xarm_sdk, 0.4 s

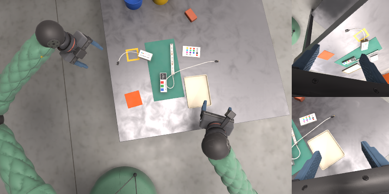R 777 149 157, 66 28 -69, 47 -88 9, 87. L 567 644 165, 27 -35 -90, 96 4 27, 87. Camera 517 290 1036, 10 10 -99, 71 -70 0
right.set_servo_cartesian([777.2, 148.7, 157.3, 172.4, -45.8, 33.6])
right.set_gripper_position(672)
left.set_servo_cartesian([567.2, 644.5, 165.1, 163.2, 20.1, 86.5])
left.set_gripper_position(672)

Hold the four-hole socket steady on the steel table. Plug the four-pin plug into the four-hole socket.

right.set_servo_cartesian([832.0, 184.9, 144.0, 173.6, -44.3, 15.5])
right.set_gripper_position(610)
left.set_servo_cartesian([588.9, 631.1, 140.6, 170.4, 17.9, 72.2])
left.set_gripper_position(610)
